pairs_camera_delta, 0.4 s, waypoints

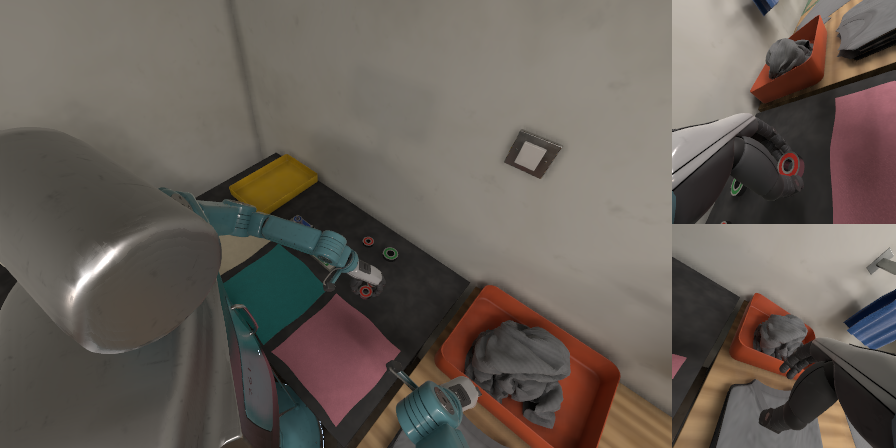R 224 367 644, -1 65 76, 93 -27 24, 60, tips 15 9 124, 21 84 125, 4 84 125. L 88 199 922, -1 65 76, -100 -2 1, 33, tips 15 -22 124, 21 -70 125, 4 -70 125. Base. Camera 903, 1 -65 -76

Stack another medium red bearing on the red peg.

R: position x=+0 y=+0 z=+0 grip=+1 thumb thumb_x=+0 thumb_y=+0 thumb_z=+0 index index_x=+0 index_y=+0 index_z=+0 middle middle_x=+0 middle_y=+0 middle_z=+0 | L: position x=-11 y=-48 z=-31 rotation rx=+0.1 ry=-1.6 rz=-1.9 grip=-15 thumb thumb_x=+2 thumb_y=-17 thumb_z=-4 index index_x=-1 index_y=+12 index_z=-2 middle middle_x=+0 middle_y=+5 middle_z=-2 | base forward=+0 left=+0 turn_left=+0.0
